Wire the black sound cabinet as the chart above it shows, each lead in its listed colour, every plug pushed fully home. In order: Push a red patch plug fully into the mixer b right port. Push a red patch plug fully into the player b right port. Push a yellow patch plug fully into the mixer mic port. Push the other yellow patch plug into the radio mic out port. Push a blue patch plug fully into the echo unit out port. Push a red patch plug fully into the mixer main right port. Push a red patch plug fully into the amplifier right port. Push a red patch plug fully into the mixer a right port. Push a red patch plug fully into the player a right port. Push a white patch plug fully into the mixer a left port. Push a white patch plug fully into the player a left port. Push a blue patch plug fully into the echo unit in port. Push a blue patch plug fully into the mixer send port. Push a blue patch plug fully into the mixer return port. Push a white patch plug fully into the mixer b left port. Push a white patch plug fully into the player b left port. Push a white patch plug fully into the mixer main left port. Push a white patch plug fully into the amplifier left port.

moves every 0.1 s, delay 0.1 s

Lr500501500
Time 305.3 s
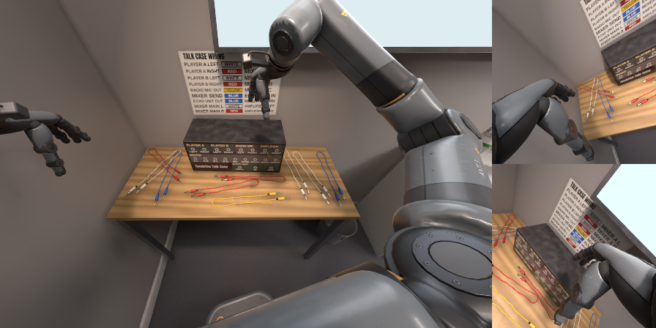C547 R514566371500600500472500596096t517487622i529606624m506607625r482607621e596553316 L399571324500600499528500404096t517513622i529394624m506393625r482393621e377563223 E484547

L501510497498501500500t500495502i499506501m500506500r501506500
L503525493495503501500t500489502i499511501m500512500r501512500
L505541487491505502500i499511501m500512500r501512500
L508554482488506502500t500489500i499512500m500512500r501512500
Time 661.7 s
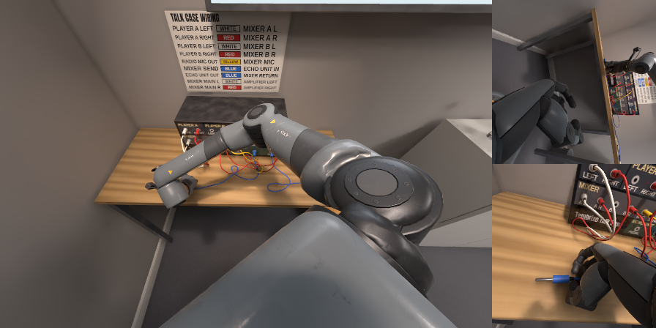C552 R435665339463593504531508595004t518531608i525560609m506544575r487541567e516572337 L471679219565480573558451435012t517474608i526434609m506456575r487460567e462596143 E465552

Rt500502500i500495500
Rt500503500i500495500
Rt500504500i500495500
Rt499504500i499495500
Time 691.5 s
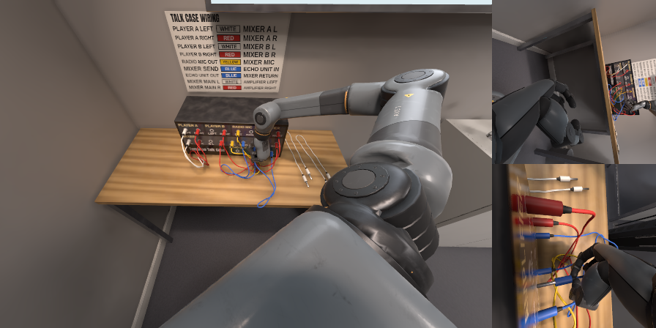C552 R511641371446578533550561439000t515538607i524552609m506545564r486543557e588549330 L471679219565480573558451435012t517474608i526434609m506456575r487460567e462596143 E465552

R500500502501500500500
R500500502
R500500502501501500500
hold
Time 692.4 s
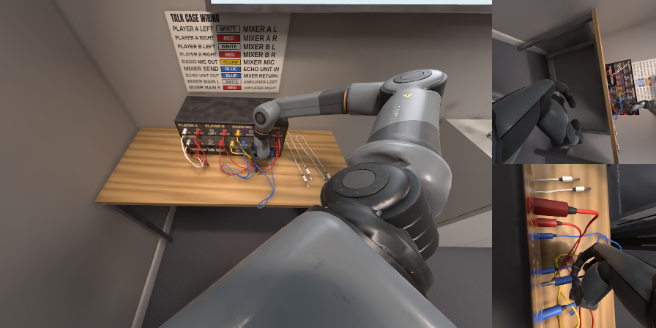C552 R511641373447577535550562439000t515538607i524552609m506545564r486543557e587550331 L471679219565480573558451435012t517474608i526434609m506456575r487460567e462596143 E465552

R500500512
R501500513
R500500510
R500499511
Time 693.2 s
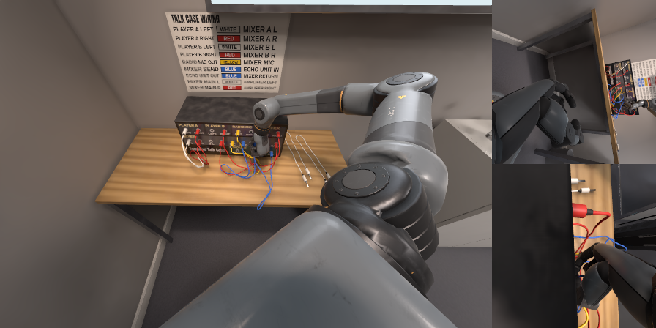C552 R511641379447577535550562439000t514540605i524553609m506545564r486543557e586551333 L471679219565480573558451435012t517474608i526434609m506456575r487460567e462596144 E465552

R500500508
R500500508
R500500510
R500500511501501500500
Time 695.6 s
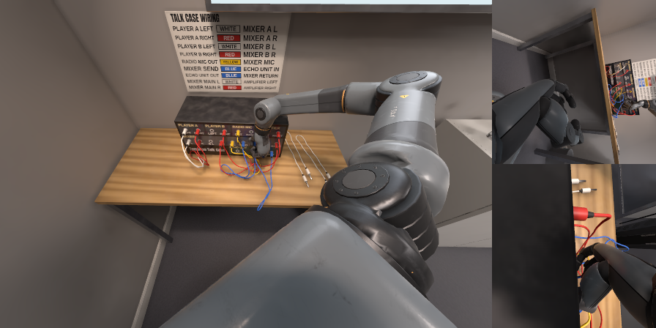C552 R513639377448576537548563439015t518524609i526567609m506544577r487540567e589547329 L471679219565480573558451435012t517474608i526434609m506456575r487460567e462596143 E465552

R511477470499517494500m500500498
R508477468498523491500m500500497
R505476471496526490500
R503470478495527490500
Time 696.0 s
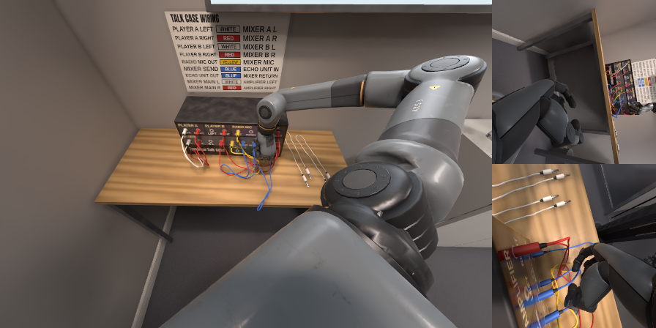C552 R518630368463580547539559429013t518526608i526566609m506544576r487540567e592541326 L471679219565480573558451435012t517474608i526434609m506456575r487460567e462596144 E465552

R502465485494527490500
R503461492493527490500
R506462496492527491500
R515468496492527492500
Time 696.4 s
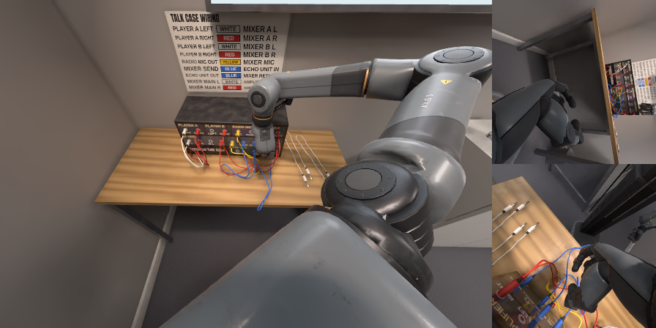C552 R521616360495587549515549414012t518526608i526566609m506544575r487540567e591539326 L471679219565480573558451435012t517474608i526434609m506456575r487460567e462596144 E465552

R525476494491527493500
R533487493490527495500
R537496493490526495500
R538504496490526496500
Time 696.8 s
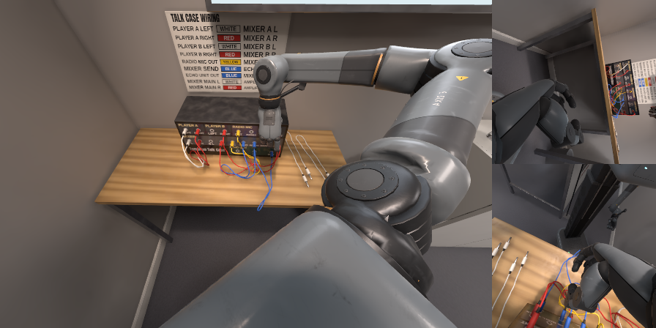C552 R532606357520592534484537409012t518526608i526566609m506544575r487540567e594535323 L471679219565480573558451435012t517474608i526434609m506456575r487460567e463596143 E465552

R537510500489527497500
R535516506489527498500
R534520510489526499500
R531523512489526501500
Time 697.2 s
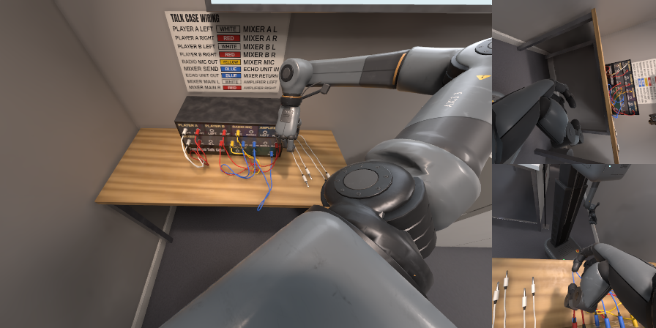C552 R550610357534594504446523419012t518526608i526566609m506544575r487540567e598533317 L471679219565480573558451435012t517474608i526434609m506456575r487460567e462596144 E465552

R529525514490526502500
R526526516491526503500
R525527517492526503500
R525529517495527502500
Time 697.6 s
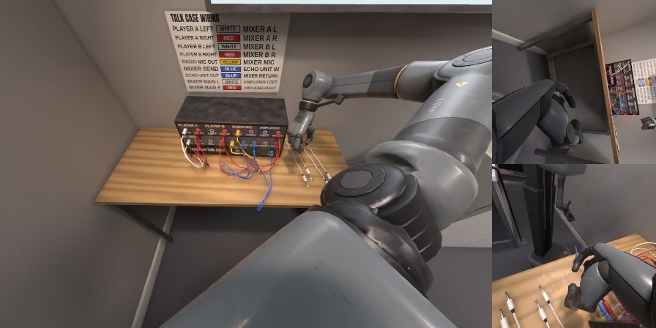C552 R560620362529594480420511441012t518526608i526566609m506544575r487540567e598537319 L471679219565480573558451435012t517474608i526434609m506456575r487460567e462596143 E465552

R524531517499528501500
R523533516501529500500
R520534515501528500500
R517536513501528500500
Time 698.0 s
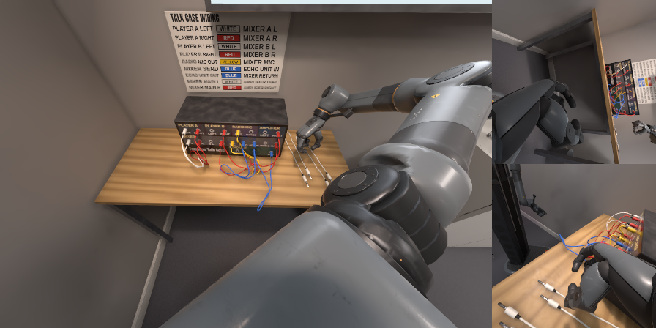C552 R572635369513593465402508483012t518526608i526566609m506544575r487540567e598545321 L471679219565480573558451435012t517474608i526434609m506456575r487460567e462596143 E465552

R512537509501527500500e501512501
R507535505501524500500
R502530503501519500500
R500527500501512500500
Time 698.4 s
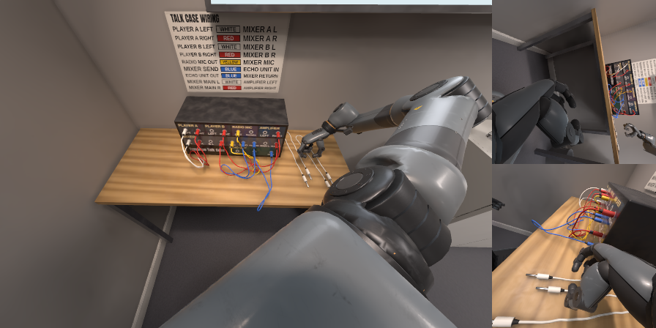C552 R576648372501593463402508517012t518526608i526566609m506544575r487540567e598550321 L471679219565480573558451435012t517474608i526434609m506456575r487460567e462597143 E465552

R499523500501507500500
R499514500
hold
hold
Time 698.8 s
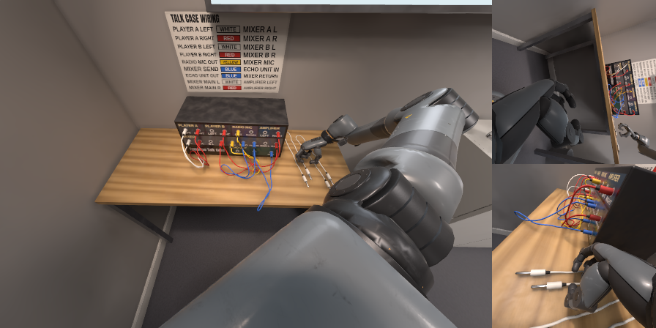C552 R576658373496593463405508530012t518526608i526566609m506544575r487540567e598555321 L471679219565480573558451435012t517474608i526434609m506456575r487460567e462597143 E465552

hold
hold
R499500500
hold
R498500500
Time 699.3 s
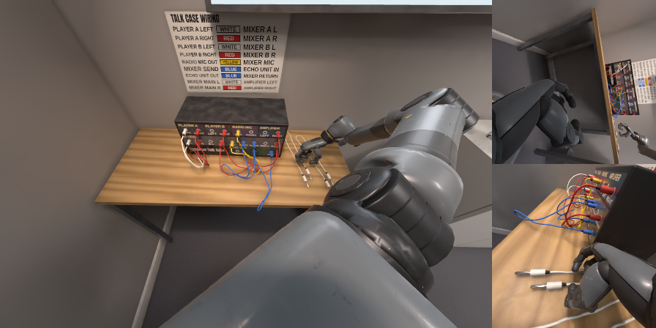C552 R576658373496593463405508530012t518526608i526566609m506544575r487540567e598555322 L471679219565480573558451435012t517474608i526434609m506456575r487460567e462597144 E465552

hold
hold
hold
R500501499
R501502498
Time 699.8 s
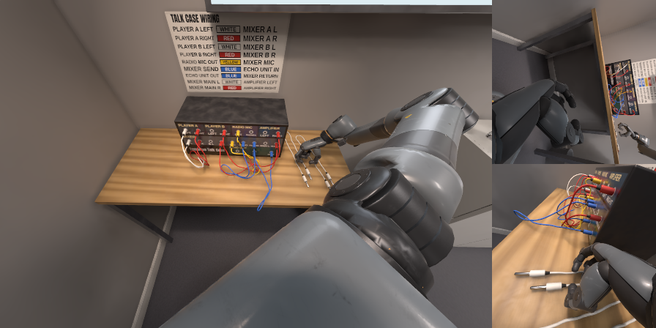C552 R575658373496593463405508530012t518526608i526566609m506544575r487540567e598555322 L471679219565480573558451435012t517474608i526434609m506456575r487460567e462597144 E465552

R501504496
R500504496499501500500
R500504496
R500504496
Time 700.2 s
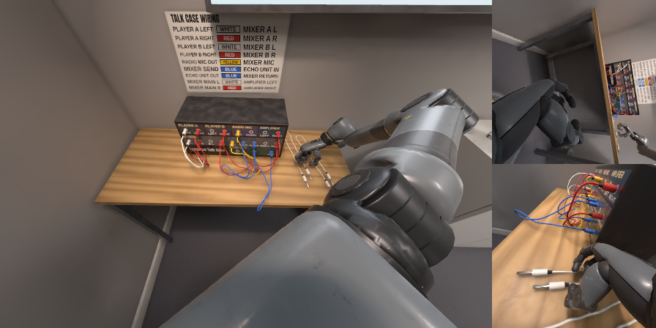C552 R576659371496593463405508530012t518526608i526566609m506544575r487540567e598555321 L471679219565480573558451435012t517474608i526434609m506456575r487460567e462597144 E465552

R500505497
R500505498
R501505498500501500500
R501505498
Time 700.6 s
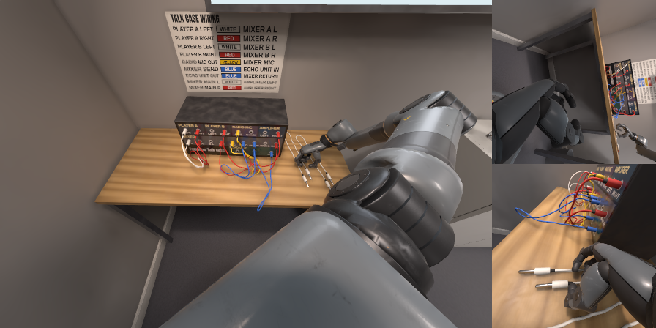C552 R576662370496593463405508531012t518526608i526566609m506544575r487540567e598556321 L471679219565480573558451435012t517474608i526434609m506456575r487460567e462597144 E465552

R500506499
R500506500
R500506500
R499505500
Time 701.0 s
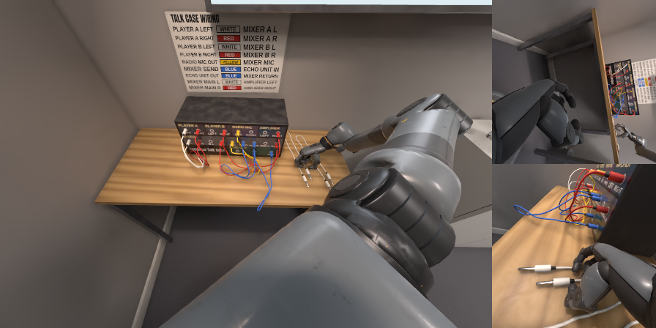C552 R576665369495593463405508531012t518526608i526566609m506544575r487540567e598558321 L471679219565480573558451435012t517474608i526434609m506456575r487460567e462597144 E465552

R499505500
R500506500
R500500500
Rt499501500
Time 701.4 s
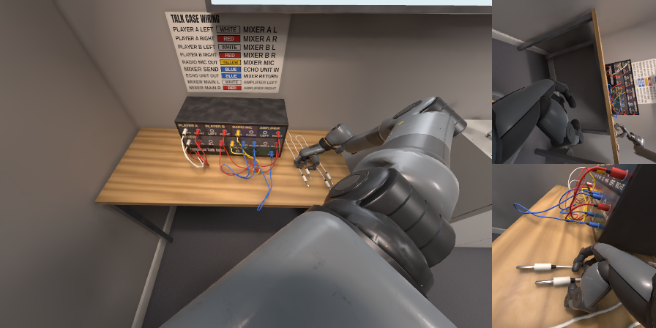C552 R576666370495593463405508531012t518526608i526566609m506544575r487540567e598559322 L471680219565480573558451435012t517474608i526434609m506456575r487460567e463597144 E465552

hold
hold
hold
hold
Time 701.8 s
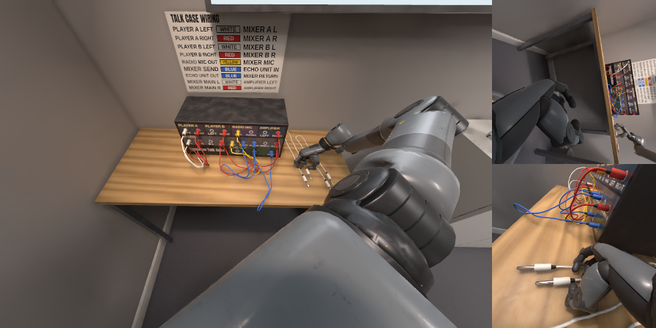C552 R576665370495593463405508531011t517527608i526566609m506544575r487540567e598559322 L471679219565480573558451435012t517474608i526434609m506456575r487460567e462597144 E465552

Rt500501500i500499500
Rt500504500i499495500
hold
R501500500t500504500
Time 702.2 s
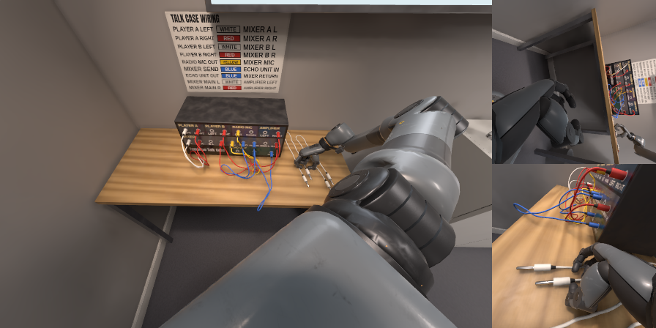C552 R576665370495593463405508531008t517529608i525564609m506544575r487540567e598559322 L471679219565480573558451435012t517474608i526434609m506456575r487460567e462597144 E465552

Ri499495500
hold
Rt500502500i499495500
Rt500502500i499495500
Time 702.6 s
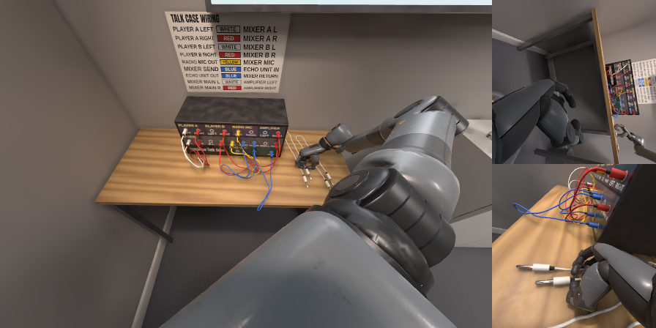C552 R576665370495593463405508531003t517532608i525558609m506544575r487540567e598559322 L471679219565480573558451435012t517474608i526434609m506456575r487460567e462597144 E465552

Rt500503500i499495500
Rt500504500i499495500
Rt500504500i499495500
Rt500500499i500499499
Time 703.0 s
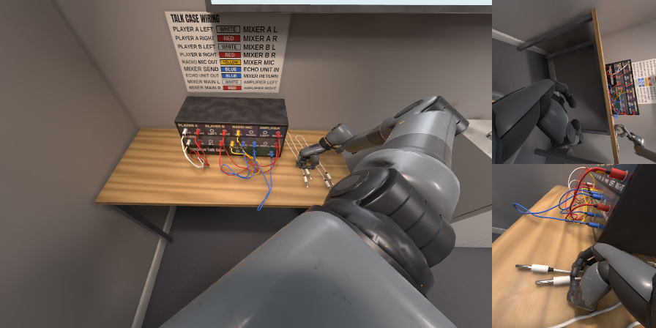C552 R576665370495593463405508531000t517535608i524553610m506544575r487540567e598559322 L471679219565480573558451435012t517474608i526434609m506456575r487460567e462597144 E465552

Rt501505497i500494496m500500498r500500498
Rt501510495i499490494m500500497r500500497
R500501500t502513494i499489493
Rt502511495i499490494m500500497r500500497
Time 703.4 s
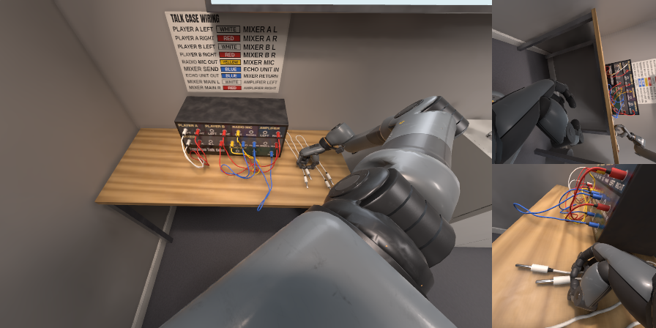C552 R576665370495593463405508531000t517536607i524551608m506544573r487540565e598559322 L471679219565480573558451435012t517474608i526434609m506456575r487460567e462597144 E465552

Rt502509497i500492496m500500497r500500497
Rt501506498i499495498m500500497r500500497
R500501500m500500497r500500497
Rt501507497i499493496m500500497r500500497
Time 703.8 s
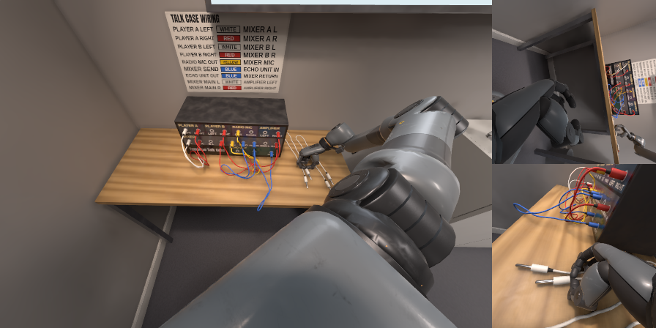C552 R576665370495593463405508531000t517536608i524551609m506544569r487540561e598559322 L471679219565480573558451435012t517474608i526434609m506456575r487460567e462597144 E465552

Rt502509496m500500497
Rt502510495i499491494m500500497r500501498
Rt502511495i499490494m500500497r500501498
Rt502512494i499489493
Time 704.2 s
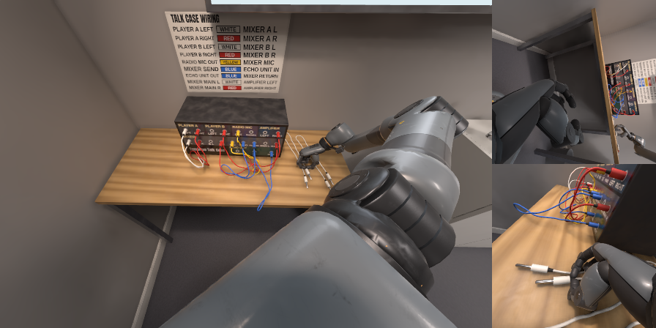C552 R576665370495593463405508531000t517536607i524551609m506544566r487541558e598559322 L471679219565480573558451435012t517474608i526434609m506456575r487460567e462597144 E465552

Rm500501498r500501499
R500499500
R500490500r500501499
R500476500t502511495i499490494r500501499
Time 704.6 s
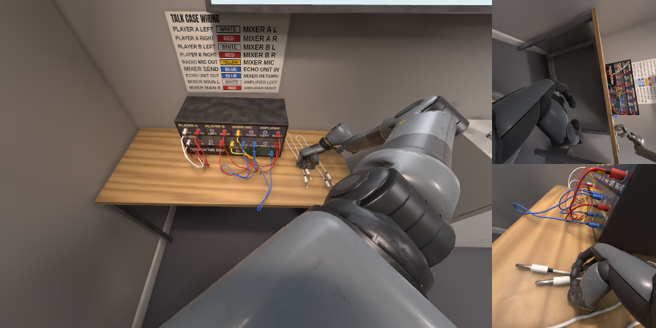C552 R576665369495593462405508531000t517536607i524551609m506545563r487542557e598559322 L471679219565480573558451435012t517474608i526434609m506456575r487460567e462597144 E465552

R500461500t502508497i500493496r500501499
R500451501t501506497i499495497
R501444503t501507497i499494497
R502442504t502509496i500493495
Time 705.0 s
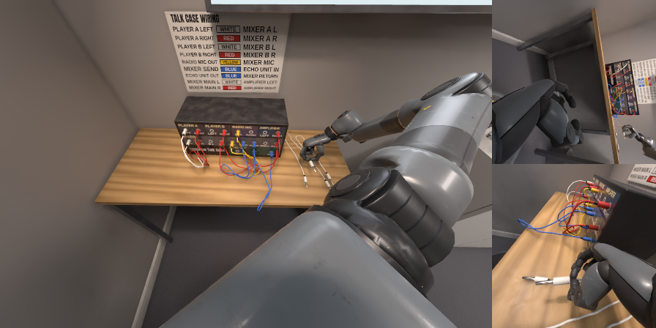C552 R576647370496593463405508531000t517536608i524551609m506545563r486543556e600547319 L471679219565480573558451435012t517474608i526434609m506456575r487460567e462597144 E465552

R502441504499498501500t502510496i499492495
R502442504499496501500t502511495i499490494
R500445503499489500500t502512494i499489493
R498448503500481500500t502513494
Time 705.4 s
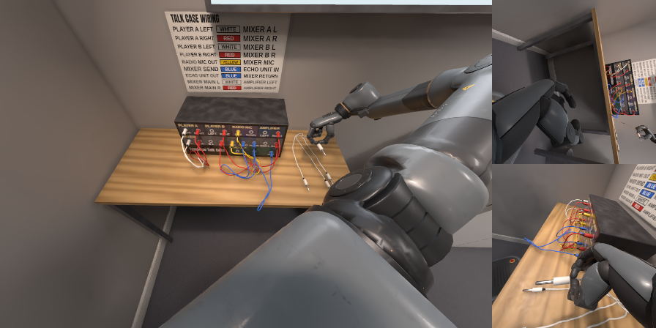C552 R577622372497593463404508527000t517536608i524551609m506545563r486543556e601533313 L471679219565480573558451435012t517474608i526434609m506456575r487460567e462597144 E465552

R495450501500476499500
R493451499501475496500
R488453497502475494500
R483454494503476494500
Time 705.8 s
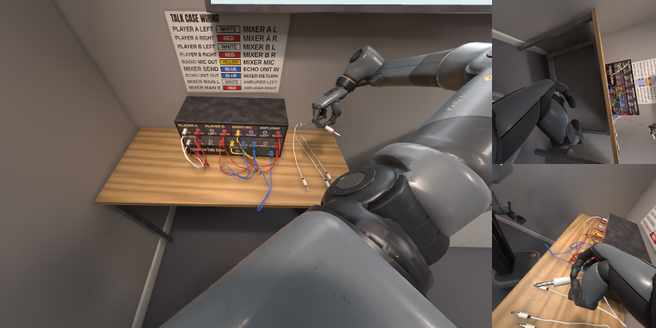C552 R574598372516593467401512488000t516537608i524551609m506545563r486543556e600528311 L471679219565480573558451435012t517474608i526434609m506456575r487460567e462597143 E465552

R477458490505476494500
R473462488506476494500
R468466486506476495500
R464472484506476495500
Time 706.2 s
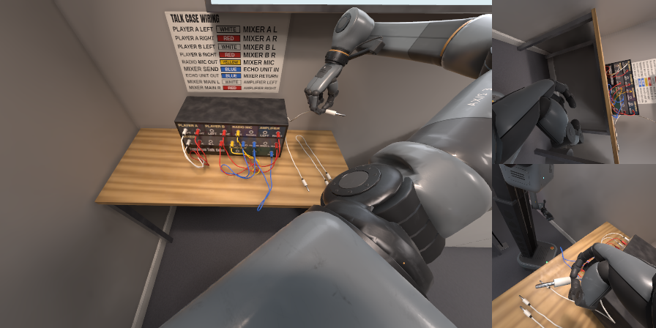C552 R563581368533593485413523456000t516537608i524551609m506545563r486543556e600525310 L471679219565480573558451435012t517474608i526434609m506456575r487460567e462597144 E465552

R460479483506476496500t503511494
R457485484507477497500t503508496i499492495
R455492486507477498500t502506497i499494497
R454497487508476498500
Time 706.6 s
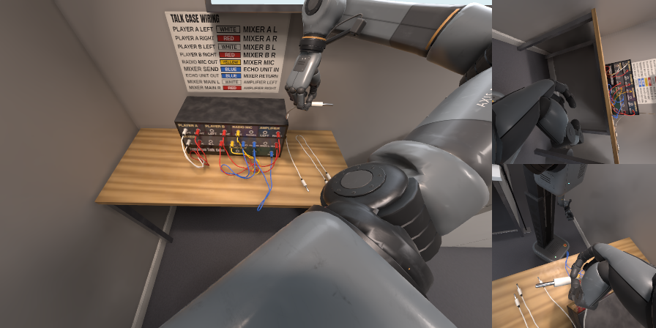C552 R548575362539592505432532434000t516537608i524551609m506545563r486543556e599526313 L471679219565480573558451435012t517474608i526434609m506456575r487460567e462597144 E465552

R454502489508476499500t503508496i500493495
R453505490508477500500t502504498i499495497r500500501e482518527
R453509491508477501500m500499502r500499502e479515526
R453511491508476502500t502505498m500499503r500499503e476517526
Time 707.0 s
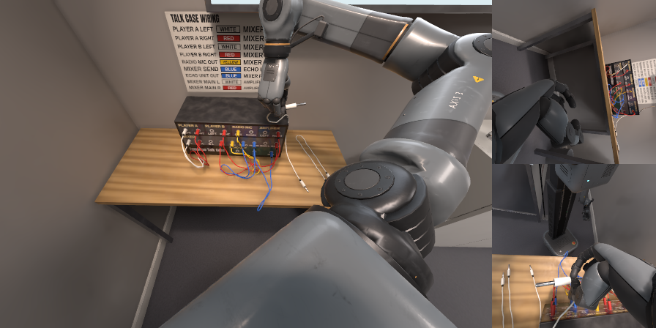C552 R528576358534589529459542419000t515537608i524551609m506545563r486543556e593534323 L471679219565480573558451435012t517474608i526434609m506456575r487460567e462597143 E465552

R455514492507476502500i500494496m500499503e476518524
R456515493508477503500t503507497
R457516494508477504500i500493496m500500501r500500501
R457517495507476504500t503508496
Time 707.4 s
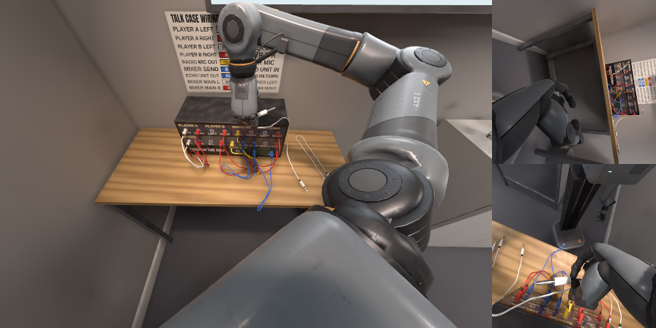C552 R505583355514585551490552415000t516537608i524551609m506544567r487542559e579543336 L471679219565480573558451435012t517474608i526434609m506456575r487460567e462597144 E465552

R457517495507476505500i500492495
R457518495507476506500t503509495
R458518496506476506500t503510495i499491494m500500499r500500499
R458519497506476506500
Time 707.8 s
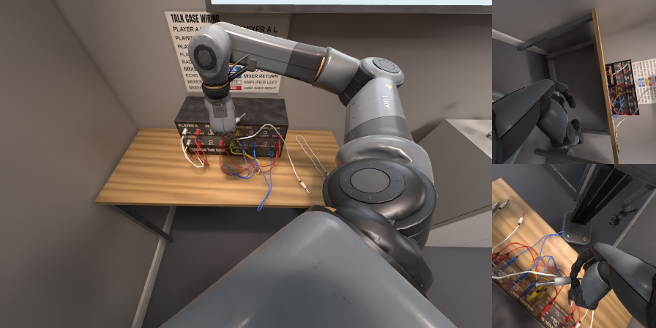C552 R486590354488580559516560422000t516537608i524551609m506544567r487542560e568549341 L471679219565480573558451435012t517474608i526434609m506456575r487460567e462597144 E465552

R458520498505476507500t503511495i499490493
R458521499504476508500
R462526502503476506500t503512494i499489492m500501498r500501499
R468533505501475503500
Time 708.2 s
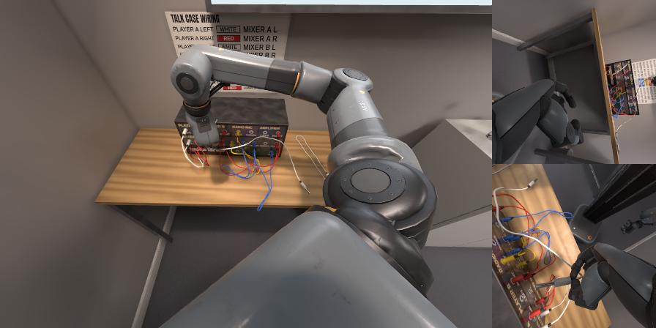C552 R469598353463574556533567433000t515537608i524551609m506544566r487542559e561554343 L471680219565480573558451435012t517474608i526434609m506456575r487460567e462597144 E465552

R478541507500475501500
R488548508500476500500
R496552508500483500500t504512494m500500499r500500499
R501554507500491501500
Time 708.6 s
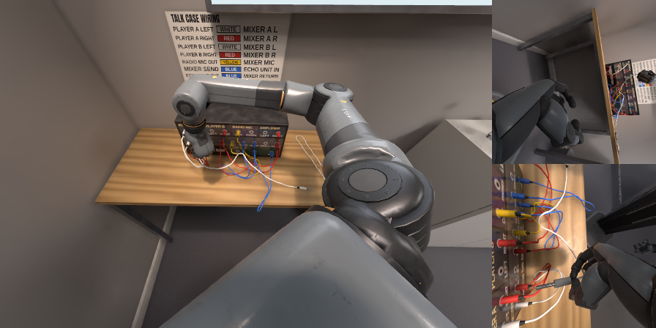C552 R460617355445574540554567449000t515537608i524551609m506545564r486543558e555562344 L471680219565480573558451435012t517474608i526434609m506456575r487460567e463597144 E465552

R502551508
R502545509500499500500
R502535509
R501526507
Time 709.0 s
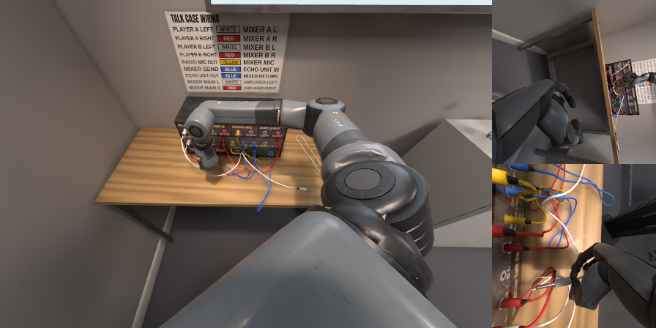C552 R460637358443573536556568452000t515538608i524551609m506545563r486543557e555570342 L471679219565480573558451435012t517474608i526434609m506456575r487460567e462597144 E465552

R501515505t504511494r500500499
Rt503508496i499492495
Rt503506497i500494496
hold
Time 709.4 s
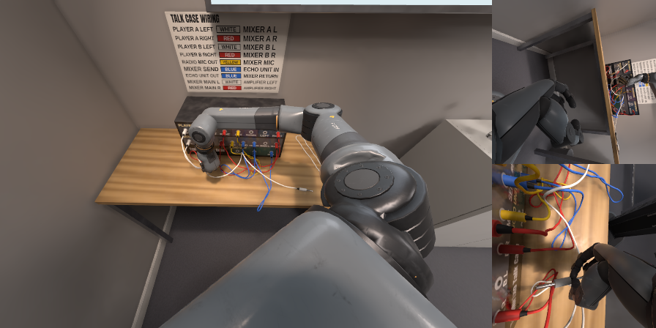C552 R460643360443573537556568452000t515537608i524551609m506545563r486543556e554573342 L471679219565480573558451435012t517474608i526434609m506456575r487460567e462597144 E465552

hold
hold
R501500500
hold
hold
